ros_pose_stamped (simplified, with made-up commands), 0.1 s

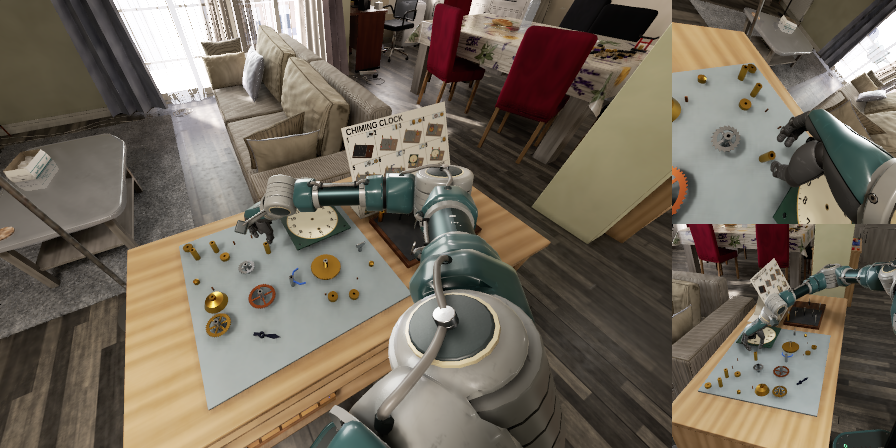R 573 -284 84, -1 0 -100, 100 5 -1, 31, tips 15 24 124, 24 70 125, 6 70 125, -10 40 66, -22 39 60. Base. Head -49 47. Camera 106 -65 648, 45 -51 -73, -75 -66 0
pose: {position: {x: 0.5733, y: -0.2844, z: 0.0836}, orientation: {x: -0.690, y: -0.724, z: 0.003, w: 0.003}}
gripper: {position: 0.0310}
thumb: {thumb_x: 0.0152, thumb_y: 0.0240, thumb_z: 0.1241}
index: {index_x: 0.0237, index_y: 0.0699, index_z: 0.1251}
middle: {middle_x: 0.0060, middle_y: 0.0702, middle_z: 0.1249}
ring: {ring_x: -0.0099, ring_y: 0.0400, ring_z: 0.0661}
little: {little_x: -0.0215, little_y: 0.0393, little_z: 0.0598}
base: {forward: 0.0000, left: 0.0000, turn_left: 0.000}
head: {pan: -0.849, tilt: 0.822}

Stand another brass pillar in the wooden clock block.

pose: {position: {x: 0.5735, y: -0.2846, z: 0.0759}, orientation: {x: -0.690, y: -0.724, z: 0.003, w: 0.003}}
gripper: {position: 0.0257}
thumb: {thumb_x: 0.0152, thumb_y: 0.0280, thumb_z: 0.1241}
index: {index_x: 0.0237, index_y: 0.0659, index_z: 0.1251}
middle: {middle_x: 0.0060, middle_y: 0.0662, middle_z: 0.1249}
ring: {ring_x: -0.0099, ring_y: 0.0400, ring_z: 0.0662}
little: {little_x: -0.0213, little_y: 0.0394, little_z: 0.0598}
base: {forward: -0.0001, left: 0.0002, turn_left: 0.000}
head: {pan: -0.847, tilt: 0.822}
